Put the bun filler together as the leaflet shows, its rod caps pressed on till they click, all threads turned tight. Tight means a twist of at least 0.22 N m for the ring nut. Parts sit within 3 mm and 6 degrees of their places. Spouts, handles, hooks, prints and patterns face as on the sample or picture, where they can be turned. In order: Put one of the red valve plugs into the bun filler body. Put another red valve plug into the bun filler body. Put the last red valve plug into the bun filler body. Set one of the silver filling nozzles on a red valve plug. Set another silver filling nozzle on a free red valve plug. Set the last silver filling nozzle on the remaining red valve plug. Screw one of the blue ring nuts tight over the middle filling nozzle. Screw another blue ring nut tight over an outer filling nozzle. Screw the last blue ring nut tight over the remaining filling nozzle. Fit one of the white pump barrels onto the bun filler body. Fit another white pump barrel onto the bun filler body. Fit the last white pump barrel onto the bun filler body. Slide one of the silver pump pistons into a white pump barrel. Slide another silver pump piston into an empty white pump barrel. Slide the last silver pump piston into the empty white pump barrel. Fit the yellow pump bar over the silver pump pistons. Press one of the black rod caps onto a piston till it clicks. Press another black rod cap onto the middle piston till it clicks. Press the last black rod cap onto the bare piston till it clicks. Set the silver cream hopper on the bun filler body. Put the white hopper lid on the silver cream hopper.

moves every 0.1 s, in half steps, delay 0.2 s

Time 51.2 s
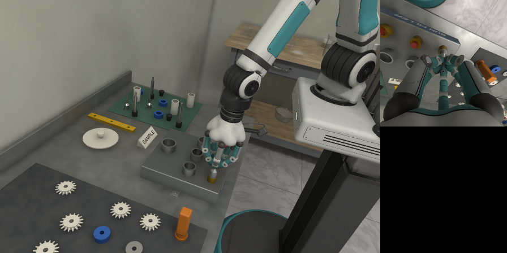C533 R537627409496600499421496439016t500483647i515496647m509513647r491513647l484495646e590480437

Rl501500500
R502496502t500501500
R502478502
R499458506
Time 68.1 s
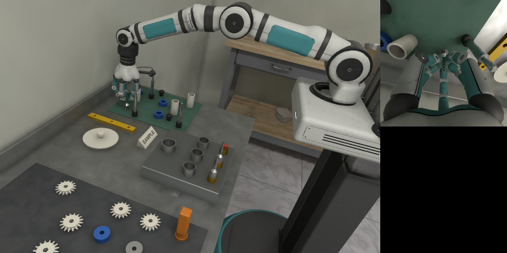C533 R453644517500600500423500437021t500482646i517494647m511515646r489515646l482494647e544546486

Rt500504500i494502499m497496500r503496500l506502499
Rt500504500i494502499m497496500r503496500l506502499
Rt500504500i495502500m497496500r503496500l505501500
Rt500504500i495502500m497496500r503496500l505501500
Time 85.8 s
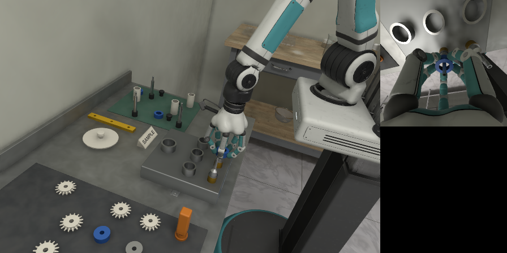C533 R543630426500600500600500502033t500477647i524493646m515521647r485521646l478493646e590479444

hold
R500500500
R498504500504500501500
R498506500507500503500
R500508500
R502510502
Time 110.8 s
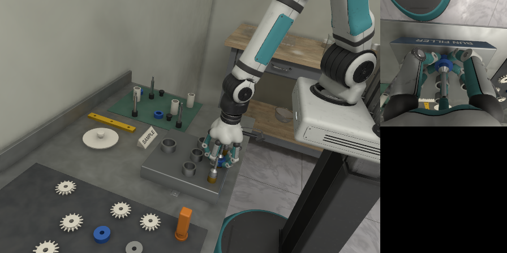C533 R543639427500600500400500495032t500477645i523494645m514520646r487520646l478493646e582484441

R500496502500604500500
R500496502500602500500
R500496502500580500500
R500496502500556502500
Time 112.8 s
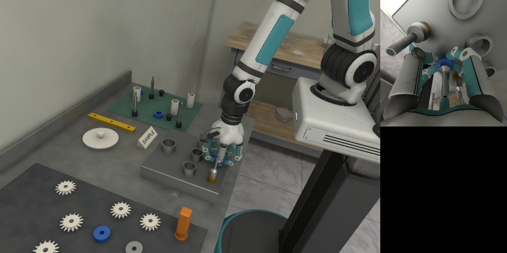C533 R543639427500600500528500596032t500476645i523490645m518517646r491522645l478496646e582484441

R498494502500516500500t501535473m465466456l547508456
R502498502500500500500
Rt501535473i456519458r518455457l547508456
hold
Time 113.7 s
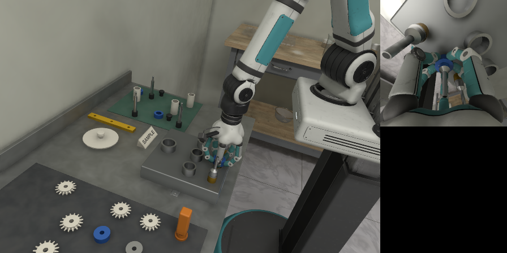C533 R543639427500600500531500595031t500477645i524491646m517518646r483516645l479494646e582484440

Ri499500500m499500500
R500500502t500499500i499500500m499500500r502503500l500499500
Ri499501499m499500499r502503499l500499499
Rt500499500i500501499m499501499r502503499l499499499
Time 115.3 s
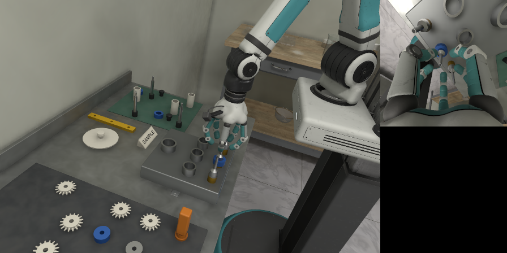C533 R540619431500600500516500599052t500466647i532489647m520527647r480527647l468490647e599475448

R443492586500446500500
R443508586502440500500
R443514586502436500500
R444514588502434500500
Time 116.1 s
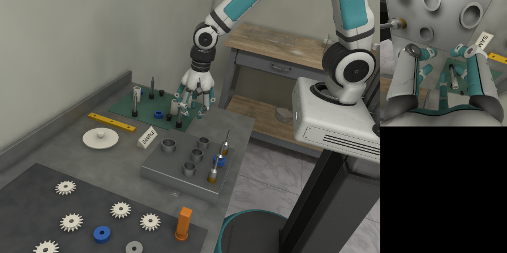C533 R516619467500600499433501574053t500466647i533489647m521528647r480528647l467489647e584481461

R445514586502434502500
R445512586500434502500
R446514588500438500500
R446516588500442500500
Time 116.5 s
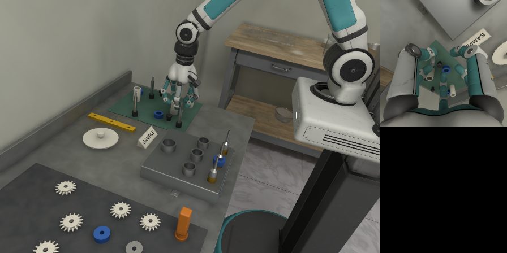C533 R502623488500600499404500528053t500466647i533489647m521528647r480528647l467489647e574488469

R446526582500446502500
R451540576500450502500
R464558559502458502500
R478572538502466502500
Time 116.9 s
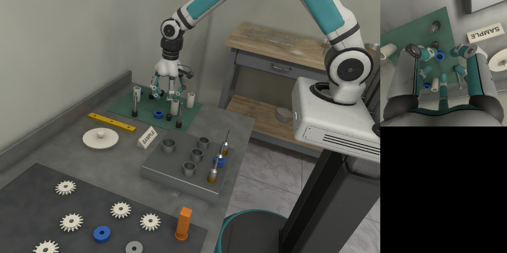C533 R492629503500600499400500493053t500466647i533489647m521528647r480528647l467489647e565500478

R489566517500478502500
R499548504500490502500
R502524500
R504508499
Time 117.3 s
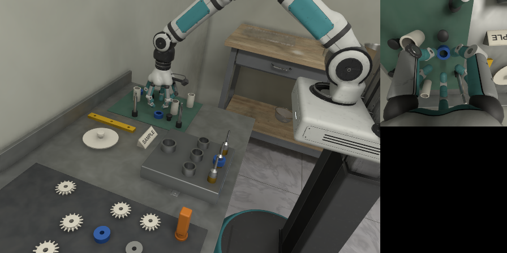C533 R488643509500600500403500475053t500466647i533489647m521528647r480528647l467489647e558510483

hold
hold
R502512500
R502526500
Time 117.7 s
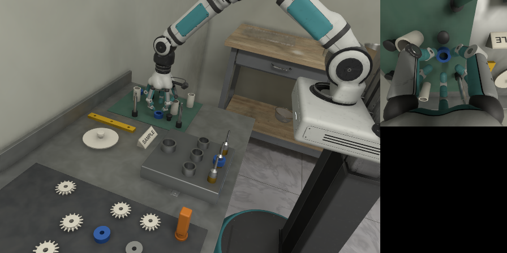C533 R488644509500600500403500476053t500466647i533489647m521528647r480528647l467489647e558510483

R502536500
R502536500
R502528500
R502518500
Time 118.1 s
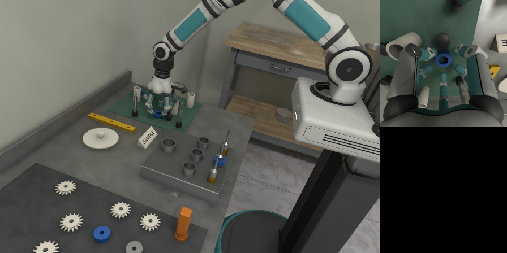C533 R488651508500600500403500476053t500466647i533489647m521528647r480528647l467489647e555515484

R502508502
hold
hold
Rt500502500i498501500m498498500r502498500l502501500
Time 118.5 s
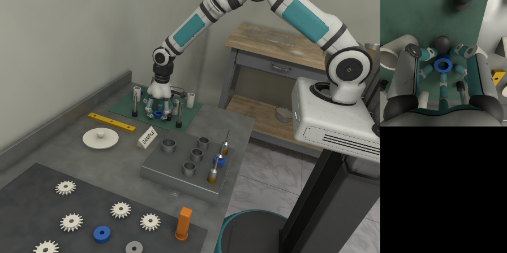C533 R488653508500600500403500476053t500466647i533489647m521528647r480528647l467489647e554516484

Rt500506500i495502500m497496500r503496500l505502500
Ri495502500m497496500r503496500l505502500
Rt500506500i494502500m497495500r503496500l506502500
Rt500506500i494502500m497495500r503496500l506502500
Rt500506500i494502500m497495500r503496500l506502500
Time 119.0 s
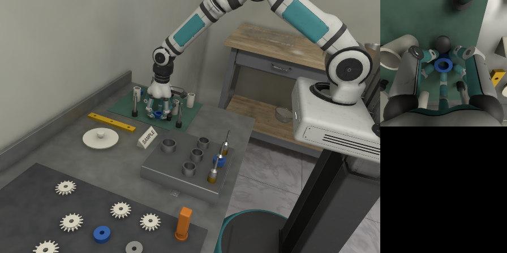C533 R488653508500600500403500476041t500472647i527491647m517523647r483523647l473491647e554516484

Rt500506500i494502500m496495500r503496500l506502500
Rt500504498i494502497m496495497r504495497l506502497
R502500500t500512494i483505491m489486491r511485491l517505491
Rt500519488i473508483m484477483r517477483l526508483
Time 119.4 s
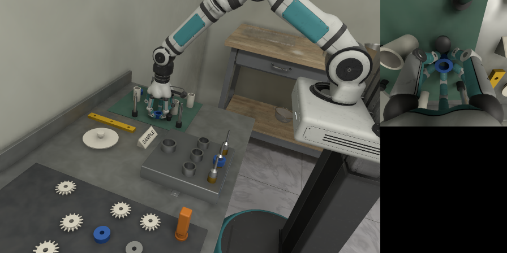C533 R488653508500600500403500476036t500475648i525493648m516521648r484522648l476492648e554516484

Rt500522487i471509481m482476481r518475481l529510481
Rt500521488m483476482r517476482
hold
Rl527510482
Ri471508482
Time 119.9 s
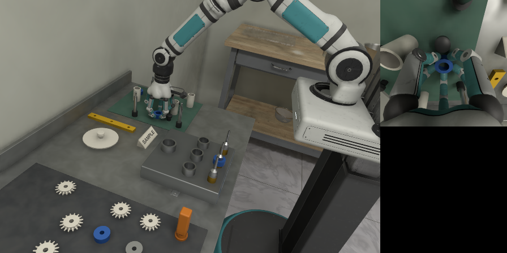C533 R488653508500600500403500476033t500477646i523494646m514520646r485521646l477492646e554516484

R502494502
R502478502
R504458499500496500500
R507432494500482500500
R513412487500464500500
R527406474500448500500
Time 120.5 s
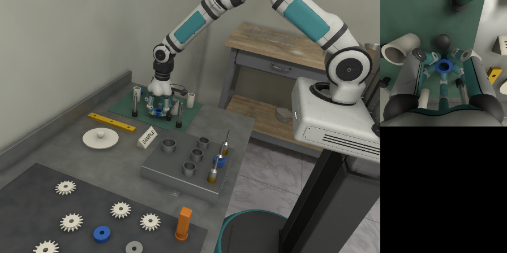C533 R489645508500600500404500470033t500477646i523493646m515520646r485521646l477492646e557511483

R540412460500438500500
R552428449500432498500
R557444442500430498500
R560458440500428498500i471507482l527511482
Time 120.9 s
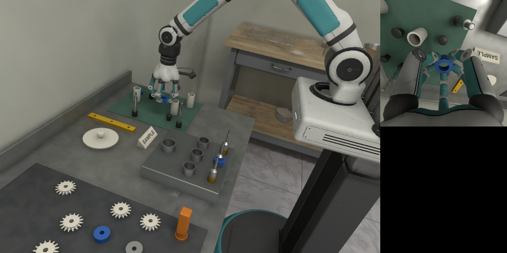C533 R495629501499600500422500438033t500477646i523493646m515520646r485521646l477492646e568495476

R560466440500428500500
R559472442500428500500
R559474442500426498500
R559474442500426498500
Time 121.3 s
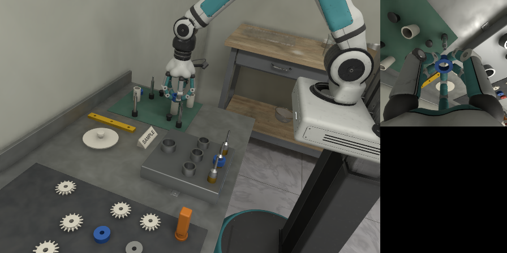C533 R507620488499600501465500406033t500477646i523493646m515520646r486521646l477493646e579485469

R557474444498428498500m484476482r516475482
R557474444498428498500
R559474442500428500500
R561474441500428500500
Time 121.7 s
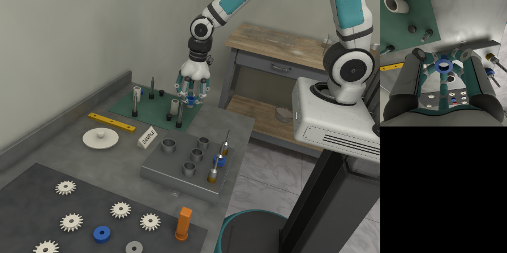C533 R521614474500600500526500403033t500477646i523493646m515520646r486521646l477493646e591478463

R560474439500426498500
R564472437498426498500
R567474434498428498500
R571482431500432500500
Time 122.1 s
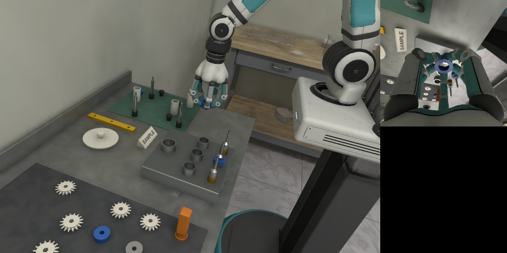C533 R534609460500600501572500431033t500477646i523493646m515520646r486521646l477493646e605473457

R569498431500436500500
R554526449498446498500r515475483
R534550468498460498500
R515554486498476498500
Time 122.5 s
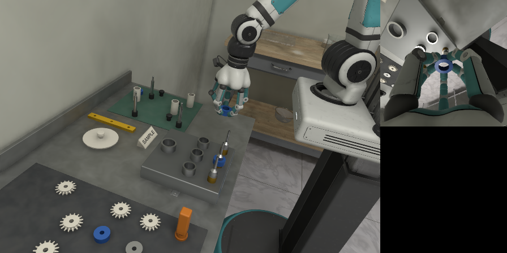C533 R546608447499600501595501468033t500477646i523493646m515520646r486521646l477493646e615471455

R505546497498488498500
R502538502
R502538502
R502538502500500502500
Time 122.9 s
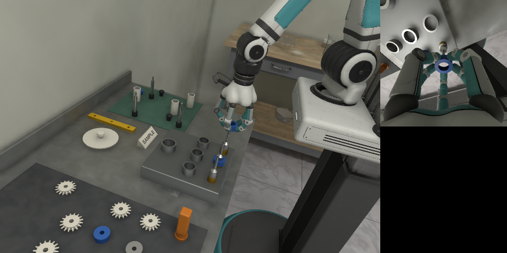C533 R550620444501600500599499484033t500477646i523493646m515520646r485521646l477493646e606473453

R500536502
R500532502
R502528502
R502518502
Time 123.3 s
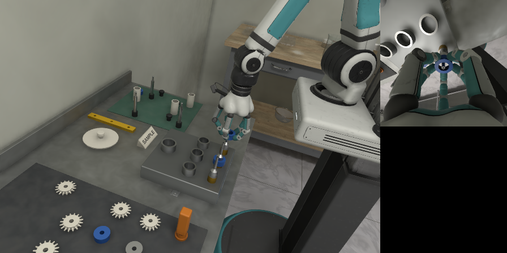C533 R550627444500600500599500484033t500477646i523493646m515520646r485521646l477493646e597475452

hold
hold
hold
R500500502
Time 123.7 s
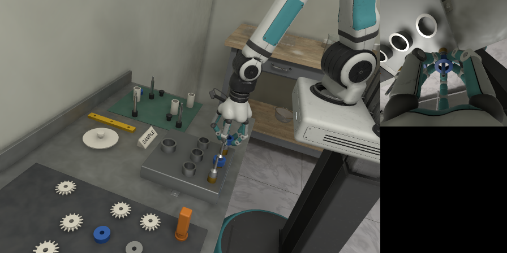C533 R550630444500600500599500484033t500477646i523493646m515520646r485521646l477493646e594476451

R498504502
R498508502
R500508502m484476483r514474483
R500508502
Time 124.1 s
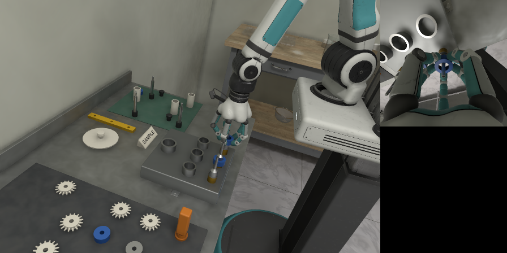C533 R549631445500600500599500484033t500477646i523493646m515520646r485521646l477493646e593477451

R502510502
R502510502
R502510500
R502510500
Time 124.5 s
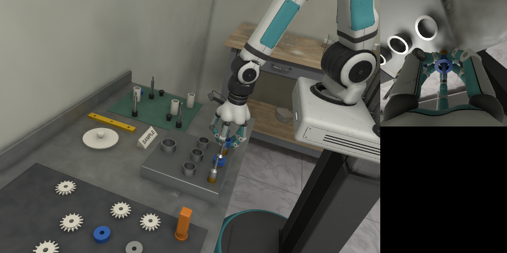C533 R549633445500600500599500484033t500477646i523493646m515520646r485520646l477492646e590478451

R502510502
R502508502
R502508502
R502510502
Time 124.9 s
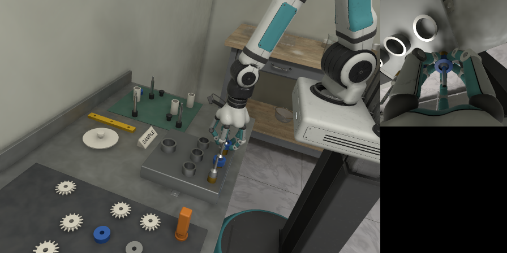C533 R549636444500600500599500484033t500477646i523493646m515520646r485520646l477492646e588479450

R502510502
R502506502
R502498502
hold
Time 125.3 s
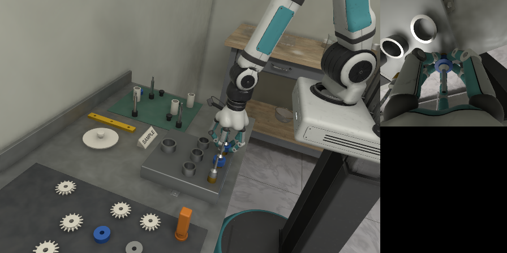C533 R549638444500600500599500484033t500477646i523493646m515520646r485520646l477492646e586480450

hold
Rl527512482
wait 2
R502500502500504500500
R502500502500528500500
R502500502500556500500
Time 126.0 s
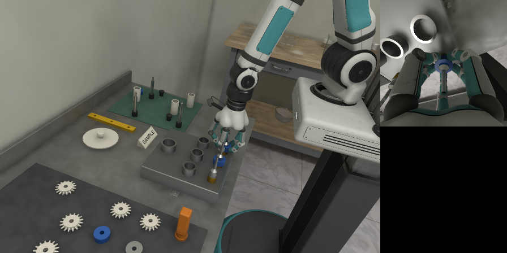C533 R549638444500600500598500480033t500477646i523493646m515520646r485521646l477493646e586480450

R502500502500582500500
R502500502500598500500
R503500503500604500500
R503500503500606500500
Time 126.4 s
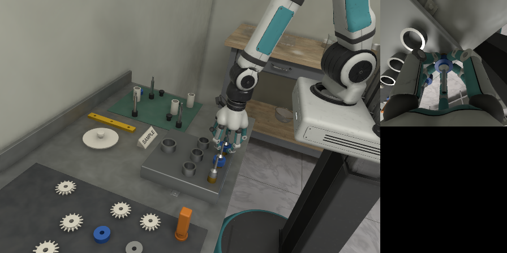C533 R549638445500600500568500426033t500477646i523493646m515520646r485521646l477493646e586480450

R502500502500606500500
R502500502500606500500
R504500501500606500500
R504500501500606500500
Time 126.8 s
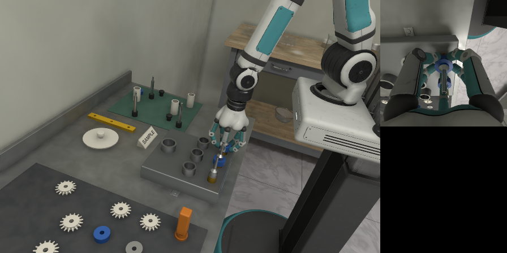C533 R549638445500600500505500400033t500477646i523493646m515520646r485521646l477493646e586480450

R504500501500606500500
R504500501500606500500
R504500501500606500500
R504500501500606500500
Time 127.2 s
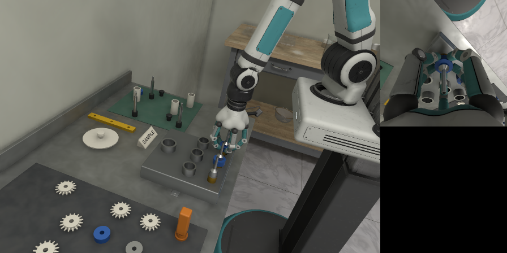C533 R549638445500600500433500426033t500477646i523493646m515520646r485521646l477493646e586480450

R504500501500606500500
R504500501500606500500
R504500501500606500500
R504500501500606500500
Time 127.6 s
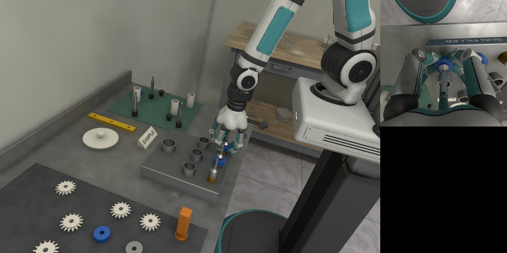C533 R549638444500600500400500505033t500477646i523493646m515520646r485521646l477493646e586480450

R504500501500606500500
R504500499500606500500
R502500500500604500500
R502500502500604500500
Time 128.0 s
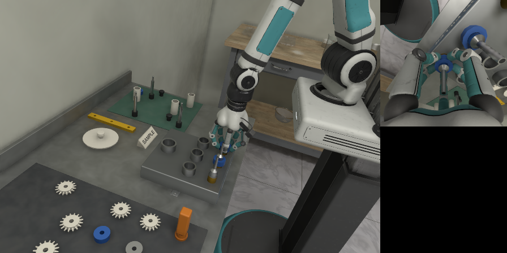C533 R549638444500600500426500567033t500477646i523493646m515520646r485521646l477493646e586480450

R502500502500606500500
R502500500500606500500
R502500502500606500500
R502500502500606500500
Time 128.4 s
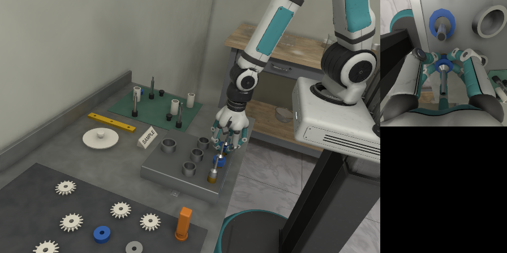C533 R549638444500600500504500600033t500477646i523493646m515520646r485521646l477493646e585480450

R502500502500606500500
R502500502500604500500t500516492i478506488m487481488r511480488l521508488
R502500502500590500500t500506498i492502497m495493497r504493497l508503497
R502500502500572500500t500499500i500500501m500500501r500500501l499500500
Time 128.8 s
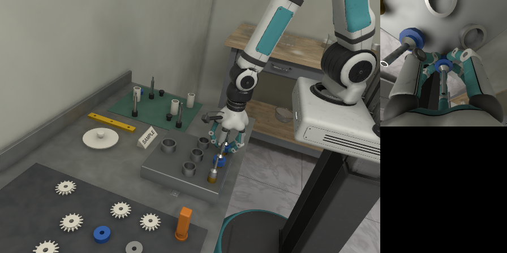C533 R549638444500600500573500569033t500476646i524493646m515520646r485521646l477493646e585481450

R502500502500542500500i501500500m500501500r499500500
Rt500500499m500500499r499500499
Rt500500499i500500499m500501499r499500499l500500499
Rt500498499i502499499m501502499r498502499l498500499
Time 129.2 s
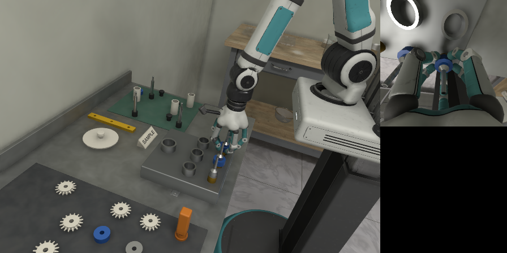C533 R549638444500600500588500548037t500474647i526492647m516521647r484522647l475492647e585481450

Rt500494500i505498499m503505500r496504500l494498500
Rt500493500l494498500
Rt500496500i503499500m501502500r499502500l496499500
Rt500499500l499499500
R500498500500496500500r501500500
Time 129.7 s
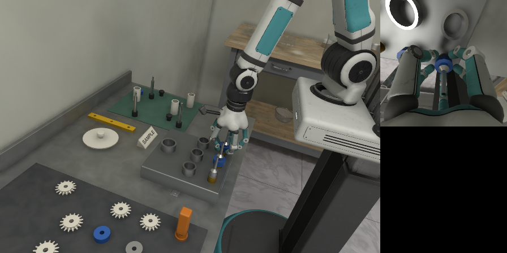C533 R549638444500600500588500548048t500468646i530490646m519525646r481526646l470491646e585481450

R502498500500472500500
R502500502500444500500
R502498502500418500500
R502498502500402500500
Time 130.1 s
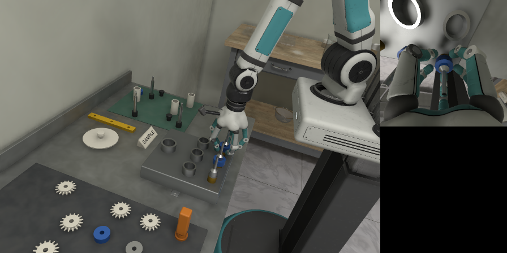C533 R549638444500600500576500565047t500468646i530490646m519525646r482526646l470490646e585481450

R502498502500396500500
R502498502498396500500
R502498500500394500500t500499501
R502498502500394502500
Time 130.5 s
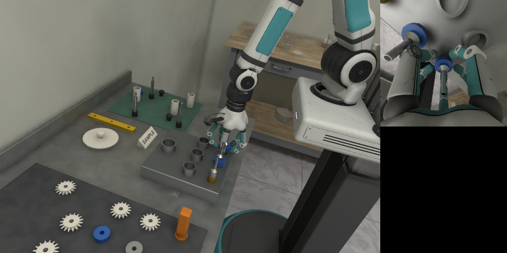C533 R549638444500600500521500598047t500469646i530490646m519525646r482526646l470490646e585481450

R502498502500394500500
R502498502500396500500
R502500502500396500500
R502500502500394500500
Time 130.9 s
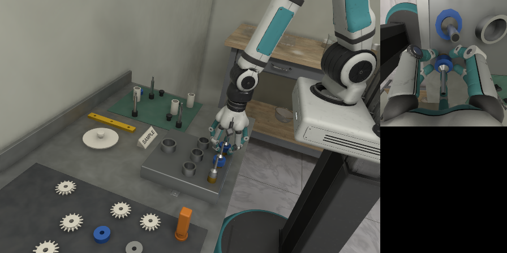C533 R549638444500600500445500584047t500468647i530490646m519525646r482526646l470490646e585480450

R502498502500394500500
R502498502500394500500
R502498502500394500500
R500498502500394500500
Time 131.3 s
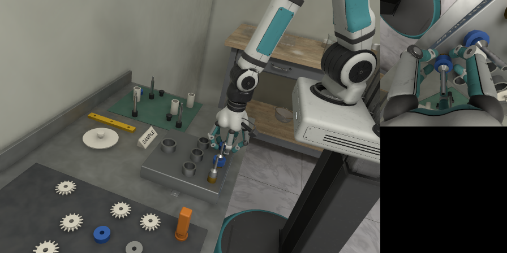C533 R549638444500600500401500511047t500468647i530490646m519525646r482526646l470490646e585480450

R500498502500394500500
R502498502500396500500
R502498502500396500500
R502498502500394500500
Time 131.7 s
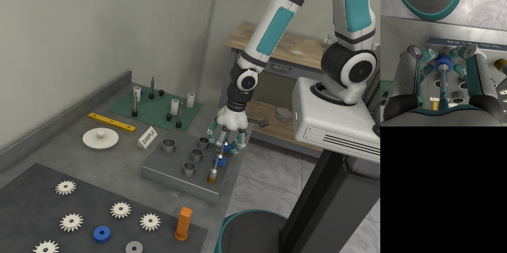C533 R549638444500600500422500437047t500468647i530490646m519525646r482526646l470490646e586480450

R502498502500394500500
R502498502500394500500
R502498502500394500500
R502498502500394500500
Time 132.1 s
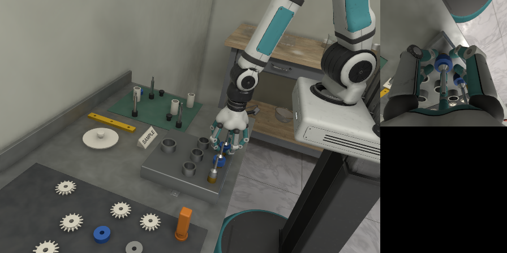C533 R549638444500600500479500402047t500468647i530490646m519525646r482526646l470490646e586480450

R502498502500396500500
R502498502500396500500
R502498502500394500500
R502498502500396500500t500503500i499500501r500499501
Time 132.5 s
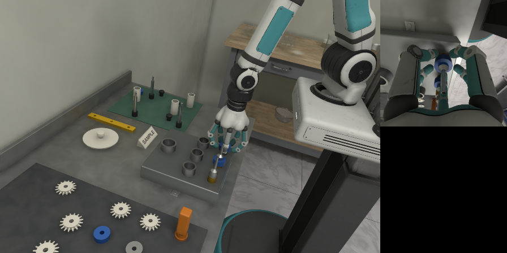C533 R549638444500600500562500422047t500468647i530490646m519525646r482526646l470490646e586480450

R502498502500410500500t500506500i496501501m497497501r502497501l504501501
R502500502500428500500i496501500m497497500r502496500
R502500502500458500500t500506499i494502499m497496500r503495499l504502500
R502498502500490500500t500501500i494502500m497496500r503495500l505502500
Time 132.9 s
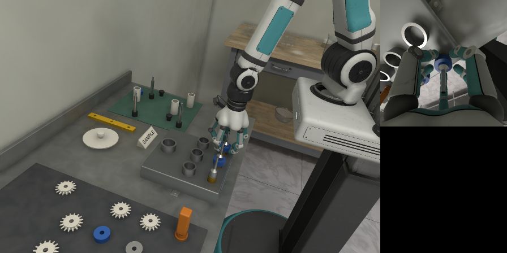C533 R549638444500600500596500472043t500472647i529491647m518524647r482525647l471490647e586480450

R502498500500526500500m497496500r503496500l505502500
R502498500500558500500i498501500m497496500r500501500l503501500
R502500502500582500500t500507498i493503497m495495497r504494497l507502497
R502500502500598502500t500515493i482507490m488486491r510485491l518505491
